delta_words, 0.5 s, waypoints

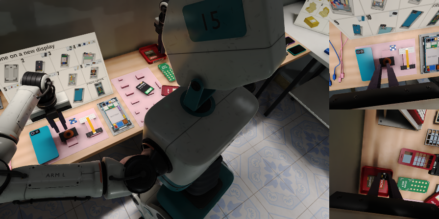R 76 792 987, 0 100 0, 53 0 -85, 24. L -318 766 428, 0 100 0, 85 0 53, 18. Base. Camera 1665, 10 81 58, 99 -12 0

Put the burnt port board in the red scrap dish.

R right 1 down 10 near 2 tipaway 0 close 5 L right 0 B500500500
